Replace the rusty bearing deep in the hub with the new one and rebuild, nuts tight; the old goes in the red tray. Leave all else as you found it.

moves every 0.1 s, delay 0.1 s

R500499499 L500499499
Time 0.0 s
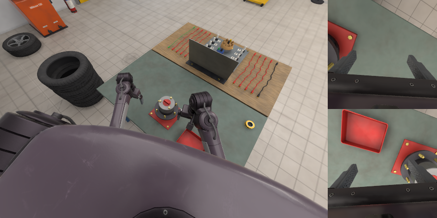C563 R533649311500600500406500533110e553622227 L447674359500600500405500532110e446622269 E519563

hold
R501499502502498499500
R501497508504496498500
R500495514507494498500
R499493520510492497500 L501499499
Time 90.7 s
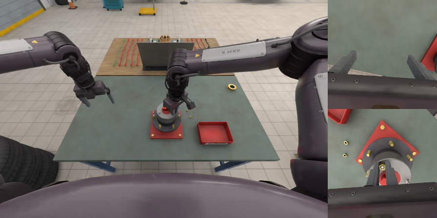C555 R511627337500600500433500426012e574529309 L418619345500600500598500518110e385526282 E500555

R501499499500443500500
R501499499500443500500
R501499499500442500500e490486497
R501499499500442500500
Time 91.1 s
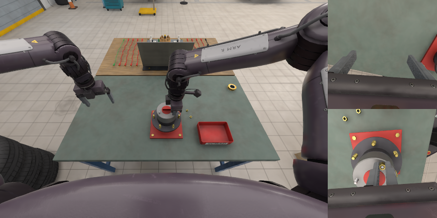C555 R512627337500600500513500401012e572523308 L418619345500600500598500518110e385526283 E500555

R501499499500443500500e489485496
R501499499500443501500
R501499499500443500500e495495499
R501499499500443500500e499503502
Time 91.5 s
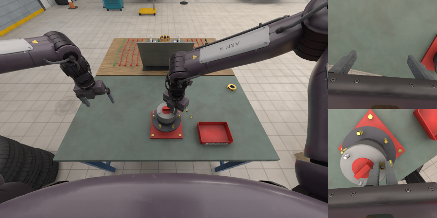C555 R512627337500600500585500447012e568516306 L418619345500600500598500518110e385526283 E500555

R501499499499442500500
R501499499500442500500e498501501
R501499499500443500500e502506502
R501499499499443500500
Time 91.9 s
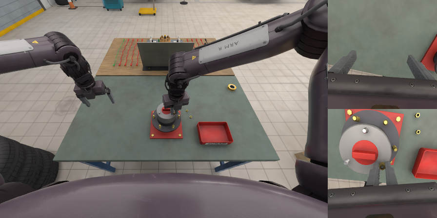C555 R512627337500600500595500531012e567516306 L418619345500600500598500518110e385526283 E500555

R501499499500443501500e498500500
R501499499500443501500e499502501
R501499499500442500500e499502501
R501499499500442500500e500503502
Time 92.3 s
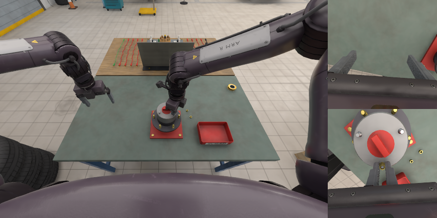C555 R512627337500600500538500592012e567516305 L418619345500600500598500518110e385526283 E500555

R501499499499443500500e498501501
R501499499499443500500e497500501
R501499499500442500500
R501499499500446500500
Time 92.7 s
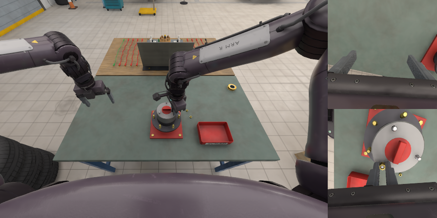C555 R512627337500600500454500589012e567516305 L418619345500600500598500518110e385526283 E500555

R501499499500467500500
R501499499500489500500
hold
hold
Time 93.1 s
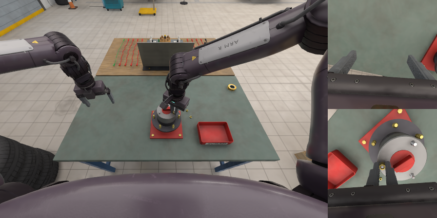C555 R512627337500600500416500554012e565513304 L418619345500600500598500518110e385526283 E500555

R501499499500500500510
R501499499500500500507
hold
hold
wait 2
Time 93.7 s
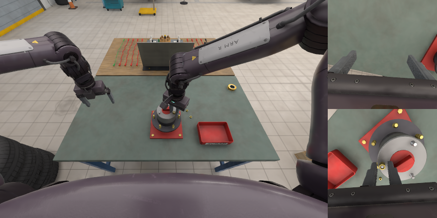C555 R512627337500600500416500554021e565513304 L418619345500600500598500518110e385526283 E500555

R501500498500504500500
R501500498500524500500
R501499499500546500500
R501500499500556500500
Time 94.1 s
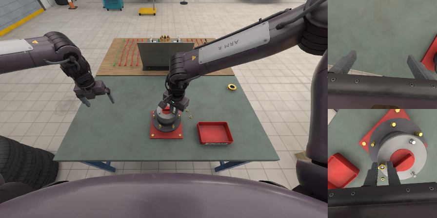C555 R511627337500600500425500566019e566514305 L418619345500600500598500518110e385526283 E500555

R501500499500557500500
R501499499500557500500
R501499498500557500500
R501500498501557500500
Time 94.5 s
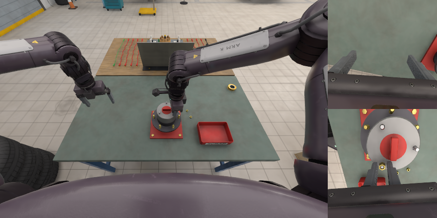C555 R511627337500600500501500600019e571521307 L418619345500600500598500518110e385526283 E500555

R501500499501557500500e504512503
R501499499500557500500
R501499499500557500500
R501500499500557500500
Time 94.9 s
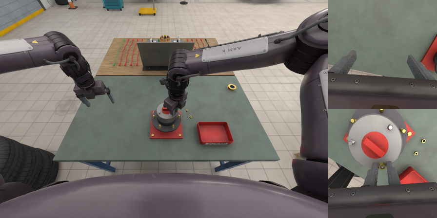C555 R511627337500600500577500563019e574527308 L418619345500600500598500518110e385526283 E500555

R501500499500558500500
R502499499500558499500e499502501
R501499498500557499500
R500499498500557500500e498497500
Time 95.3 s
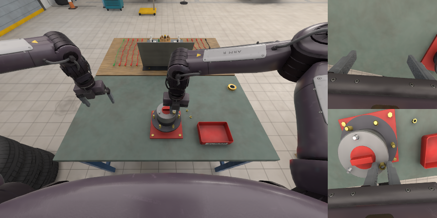C555 R512627337500600500598500481019e575532309 L418619345500600500598500518110e385526282 E500555

R501500499500557500500
R502499499501557499500e498497500
R502500499500557500500
R501499499500558500500e497501501
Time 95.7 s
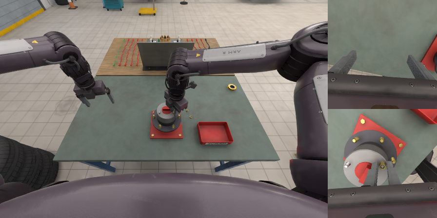C555 R512627337500600500549500413019e575531309 L418619345500600500598500518110e385526283 E500555

R501500499500558500500e497500501
R501499498500557500500e497498500
R501499498500557500500e497502501
R501499499500557500500e496500501
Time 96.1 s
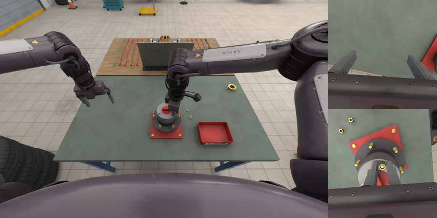C555 R512627336500600500464500407019e575531309 L418619345500600500598500518110e385526282 E500555

R501500499500554500481e497500501
R501500499500533500500
R501499499500512500500
R501499499
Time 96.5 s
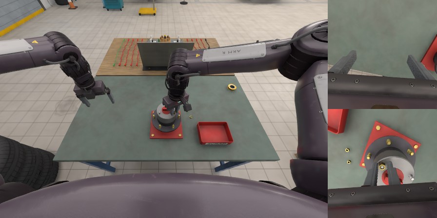C555 R511627337500600500412500453019e575531309 L418619345500600500598500518110e385526283 E500555

hold
hold
R501499498500496500500
R501499498500476500500
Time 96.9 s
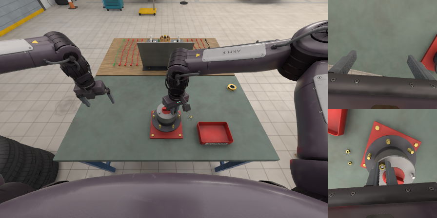C555 R511627337500600500411500455012e575531309 L418619345500600500598500518110e385526283 E500555

R501499498500455500500e495491499
R501499498500447501500
R501499498500445501500e491487498
R501498498500445500500
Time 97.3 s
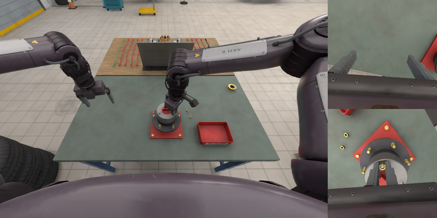C555 R512627336500600500448500414012e574528308 L418619345500600500598500518110e385526282 E500555

R501498499500445500500
R501498499500445500500e490486497
R501498499500445500500
R501498499500445500500e489485496
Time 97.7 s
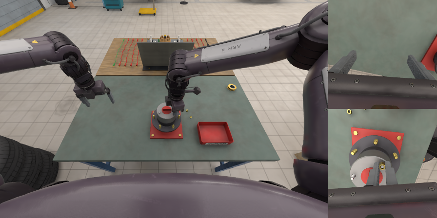C555 R511627336500600500529500404012e571522307 L418619345500600500598500518110e385526282 E500555

R501497499500444500500
R501497499500444500500e493492498
R501497499500445500500
R501497499499445500500e498500500
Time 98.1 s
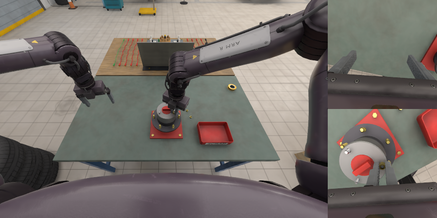C555 R512627336500600500591500459012e568516305 L418619345500600500598500518110e385526282 E500555

R501497499499445500500
R501496499500445501500e500500500
R501496499500445501500e501502501
R501496499500445500500e499500500
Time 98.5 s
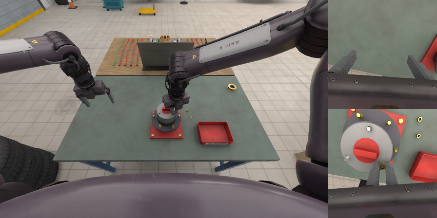C555 R512627336500600500592500540012e567515305 L418619345500600500598500518110e385526282 E500555

R501496499500445500500e499500500
R501496499500445500500e500501501
R501496499500448501500e500501501
R501498498500468500500e498501501
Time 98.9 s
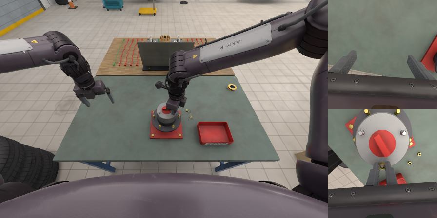C555 R512626337500600500532500595012e567515305 L418619345500600500598500518110e385526282 E500555

R501500498500489500500
hold
hold
hold
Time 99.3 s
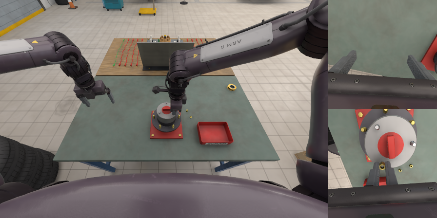C555 R511626337500600500503500600012e568515305 L418619345500600500598500518110e385526283 E500555

hold
R501492499
R501485499500501500500
R504483497500505500500
R508487493500511500500
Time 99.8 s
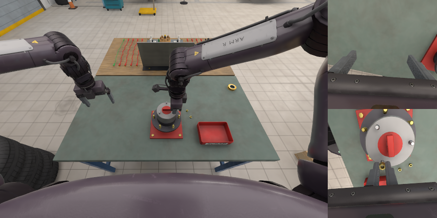C555 R511623336500600500504500600012e568514304 L418619345500600500598500518110e385526282 E500555

R515499487500517500500
R522513481500521500500
R529527476500523500500
R531536473500523500500e529527502
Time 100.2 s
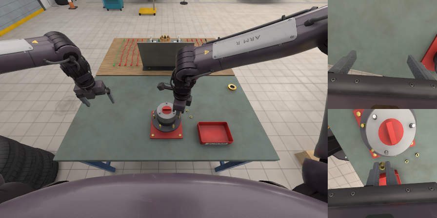C555 R517622332500600500528500596012e576514302 L418619345500600500598500518110e385526283 E500555

R530541473500522500500e529535503
R528543475500522500500e526536502
R525546478500522500500e526543500
R521547481500520500500e524552498
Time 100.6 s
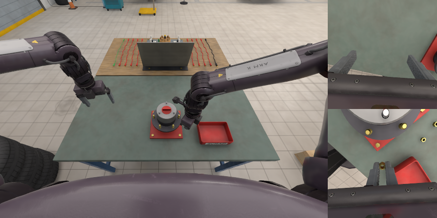C555 R530640321500600500559500581012e588528303 L418619345500600500598500518110e385526283 E500555

R514545487500516500500e518552497
R508541493500510500500e507541500
R503533497501505500500
R500524499
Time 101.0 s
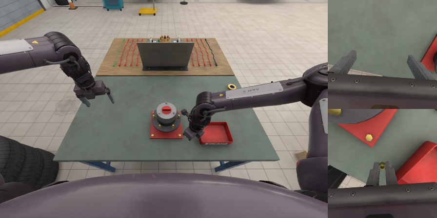C555 R536660315500600499577500564012e596548302 L418619345500600500598500518110e385526283 E500555

R499517500500500500500
R500512499500500500510
R501505499500500500507
R501501499
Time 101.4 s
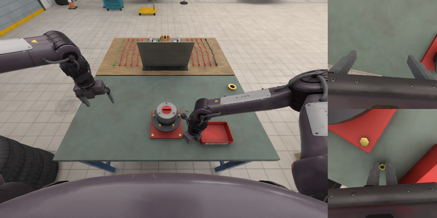C555 R536669315500600500578500563012e594554303 L418619345500600500598500518110e385526283 E500555

hold
hold
hold
hold
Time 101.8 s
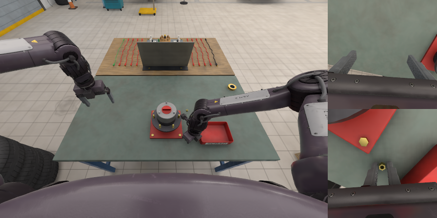C555 R536669315500600500578500563019e594554303 L418619345500600500598500518110e385526283 E500555

hold
R501487499
R500472499500499500511
R499457500500497500500
R497447502500493500500
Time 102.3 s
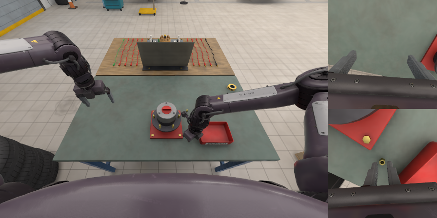C555 R536661315500600500577500564019e595551302 L418619345500600500598500518110e385526282 E500555

R489444508500488500500e498467499
R481445515500483500500e488467504
R473450521500480500500e476471509
R467455525500479500500e470473511
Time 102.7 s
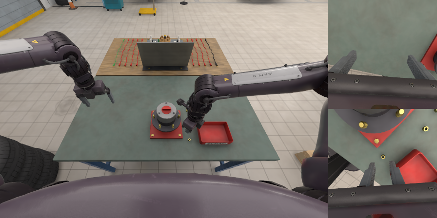C555 R530637320500600500562500578030e595537302 L418619346500600500598500518110e385526283 E500555

R463460528500478500500
R461463530500477500500
R461468530500476500500
R462473529500475500500
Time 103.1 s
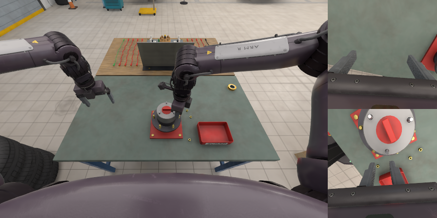C555 R513620333500600500532500595030e581526306 L418619345500600500598500518110e385526283 E500555

R471481522500477500500
R482489514500481500500
R493495506500489501500
hold
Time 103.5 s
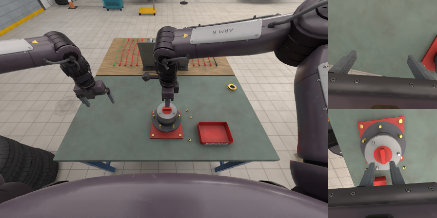C555 R502613342501600500501500600030e566521308 L419619345500600500598500518110e386526282 E500555

hold
hold
R500511499
R500522499
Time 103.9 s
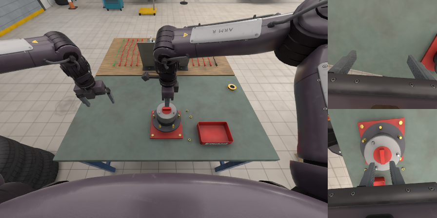C555 R502613342500600500500500600030e565521308 L418619345500600500598500518110e385526283 E500555

R502527499
R502526499501500500500
R502521498
R501514498
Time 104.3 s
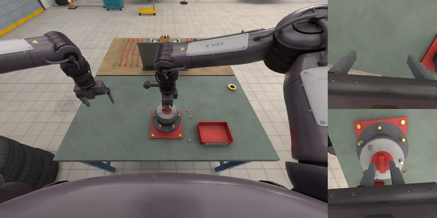C555 R502625342500600500500500600030e564527310 L418619345500600500598500518110e385526282 E500555

R501507498
hold
hold
R501499499500500500470
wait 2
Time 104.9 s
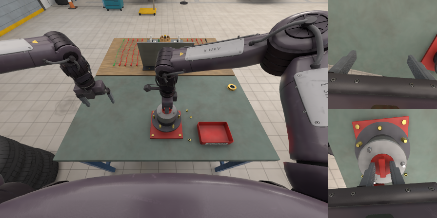C555 R502628342500600500500500600030e564529311 L418619345500600500598500518110e385526282 E500555

hold
hold
hold
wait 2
R501491499
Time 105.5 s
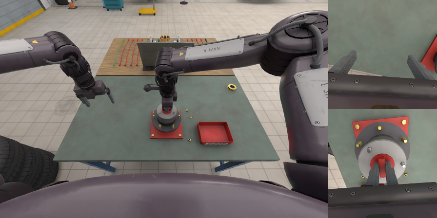C555 R502628342500600500500500600013e564529311 L418619345500600500598500518110e385526282 E500555

R501481499
R501465499
R501454498e501477492
R502456499501502500500e499473490
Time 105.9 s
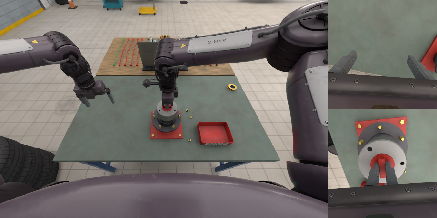C555 R502618342500600500500500600013e565525309 L418619345500600500598500518110e385526282 E500555

R507467499500505500500e501476489
R522480500500509500500e513485491
R538490502500511500500e527495492
R552499503500512501500e537502491
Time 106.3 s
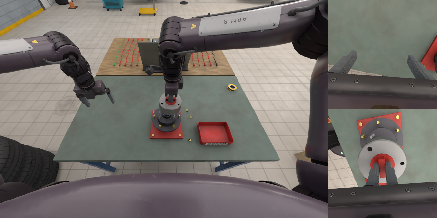C555 R509607342500600500510500600013e569516305 L419619345500600500598500518110e386526282 E500555

R561506503500513500500e541505488
R563509503500512500500e540507486
R561511503500511500500e537509485
R560512502500511500500e534511485
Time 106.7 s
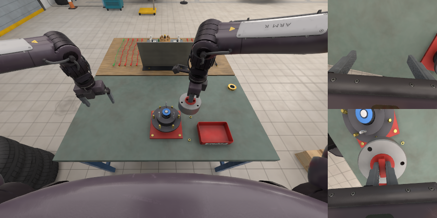C555 R534611344500600500528500596013e586517299 L418619345500600500598500518110e385526282 E500555

R560514502500511499500e533514484
R560516503500510499500
R560518503500510500500
R559518503500510500500
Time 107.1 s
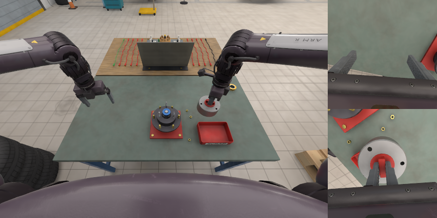C555 R560619346500600500543500590013e602524291 L418619345500600500598500518110e385526282 E500555

R559519503500510500500
R557521503501510500500
R556523502501510500500e515523490
R555524503500510499500e511528495
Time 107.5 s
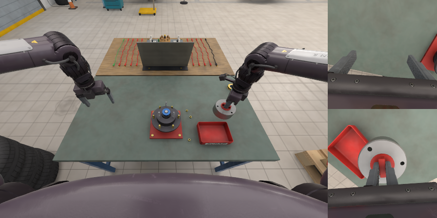C555 R586630348500600500557500583013e611531284 L418619345500600500598500518110e384526282 E500555

R553527503500511499500e506526499
R549531502500512500500e503524501
R543534502500512500500e499524506
R529532501500510500500
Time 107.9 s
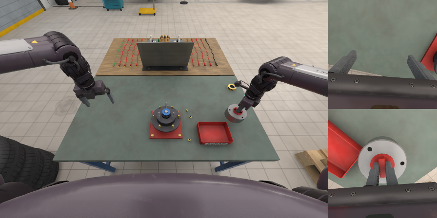C555 R610644349500600500570500571013e616542281 L418619345500600500598500518110e384526282 E500555

R514526501501508500500
R502518501
R498513499500501499517
R497505498
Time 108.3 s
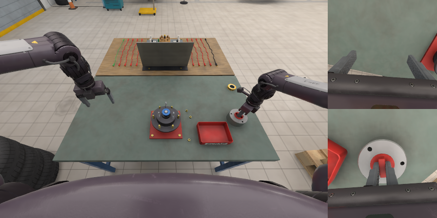C555 R616657350500600500576500564013e614550283 L418619345500600500598500518110e384526282 E500555

R498499498500500500500
hold
hold
hold
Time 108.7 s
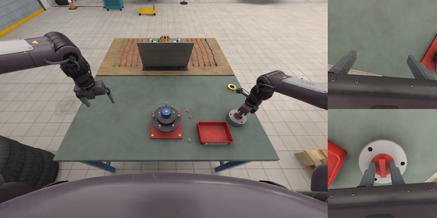C555 R616658350500600500577500564030e614551285 L418619345500600500598500518110e385526283 E500555

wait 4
R499499499
hold
hold
hold
R499486499
R498475499500501500528
